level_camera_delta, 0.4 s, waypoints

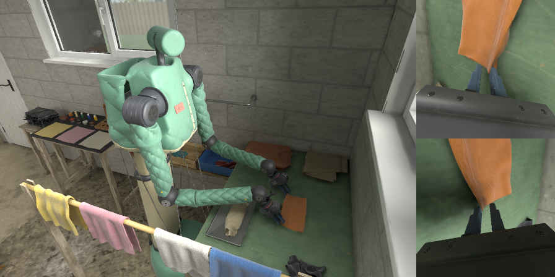R 330 1137 934, 57 79 -24, 73 -61 -31, 19. L 423 1137 1157, 57 79 -24, -73 62 30, 19. Base. Camera 1974, -3 53 85, 100 6 0

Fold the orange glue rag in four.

R471449508503500510500 L475449512505500510500 B500500500
